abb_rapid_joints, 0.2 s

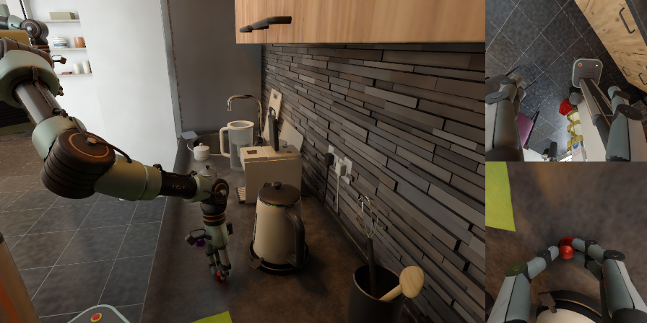R joints -25 61 83 52 -69 -67, 269 -619 24, -13 -18 -97, 41 89 -22, 20, tips 0 -19 146, 12 17 147, -12 18 147. L joints 12 120 139 -60 77 -48, 314 326 438, 0 0 -100, 0 -100 0, 126, tips 0 75 145, 12 -74 147, -12 -74 147. Torso joints 868. Camera -149 -1027 605, 73 56 -40, 60 -80 -2
T_ROB_R: MoveAbsJ [-24.8,60.7,83.3,51.5,-69.1,-66.6], vmax, fine, tool0;
T_ROB_R: g_MoveTo 19.6;
T_ROB_R: Set_thumb [0.0,-19.4,145.6];
T_ROB_R: Set_index [11.5,16.9,146.8];
T_ROB_R: Set_middle [-11.5,17.8,147.0];
T_ROB_L: MoveAbsJ [12.4,119.9,138.9,-60.3,76.9,-47.8], vmax, fine, tool0;
T_ROB_L: g_MoveTo 126.1;
T_ROB_L: Set_thumb [0.0,75.1,145.4];
T_ROB_L: Set_index [11.5,-74.1,146.5];
T_ROB_L: Set_middle [-11.5,-74.1,146.5];
Set_torso [868.2];

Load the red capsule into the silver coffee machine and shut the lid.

T_ROB_R: g_MoveTo 5.2;
T_ROB_R: Set_thumb [0.0,-16.6,144.5];
T_ROB_R: Set_index [11.5,14.9,145.9];
T_ROB_R: Set_middle [-11.5,15.4,146.0];
T_ROB_L: MoveAbsJ [12.3,120.0,138.9,-60.3,76.9,-47.9], vmax, fine, tool0;
